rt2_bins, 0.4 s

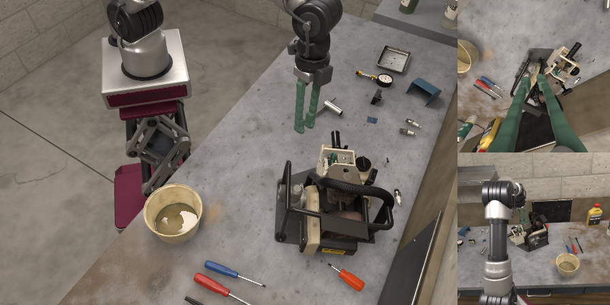R 383 -454 282, 4 -14 -99, 93 37 -2, 14. Camera 92 -953 895, 13 59 -80, 98 -21 0

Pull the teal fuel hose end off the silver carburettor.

0 190 118 95 125 123 102 218
